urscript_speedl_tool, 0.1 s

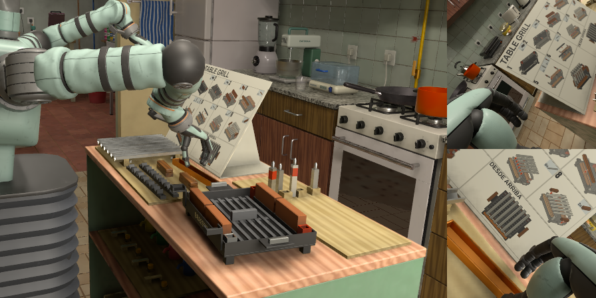R -57 413 1352, 0 100 0, 86 0 52, 33, tips 12 17 105, 17 62 105, 4 62 105. L -255 223 1798, 0 100 -1, -100 0 -2, 40, tips 13 -13 104, 18 -65 105, 3 -66 105. Base. Camera 1340, 1 27 96, 100 -4 0

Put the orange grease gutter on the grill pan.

speedl(in_tool([0.002, 0.000, 0.064, 0.00, 0.00, 0.00]), a=5) # right
rq_move(153) # right
set_thumb([0.000, 0.000, 0.000]) # right
set_index([0.000, 0.000, 0.000]) # right
set_middle([0.000, 0.000, 0.000]) # right
speedl(in_tool([0.000, 0.000, 0.000, 0.00, 0.00, 0.00]), a=5) # left
rq_move(129) # left
set_thumb([0.000, 0.000, 0.000]) # left
set_index([0.000, 0.000, 0.000]) # left
set_middle([0.000, 0.000, 0.000]) # left
set_base([0.000, 0.000, 0.00])
